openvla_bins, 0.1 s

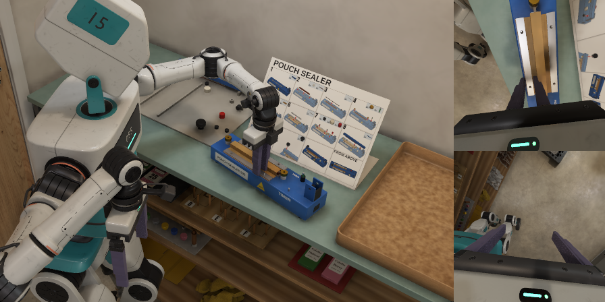R -205 228 1269, -3 77 63, -18 62 -77, 128. L 101 53 1793, -3 77 63, 70 -44 57, 22. Base. Camera 1250, 3 -77 -63

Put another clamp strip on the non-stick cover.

128 128 128 128 128 128 255 128 124 125 128 128 128 44 128 128 128
